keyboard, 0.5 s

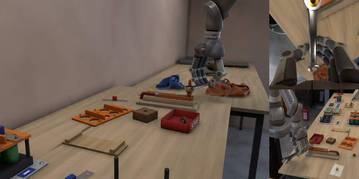R 296 199 992, -3 100 6, -65 -7 75, 19, tips 0 -26 175, 30 15 178, 0 17 179, -30 18 178. Camera 286, 0 23 97, 100 -1 0

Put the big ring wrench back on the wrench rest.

> d3 s4 e2 x15 middle 0 -1 -1 ring 0 -1 0
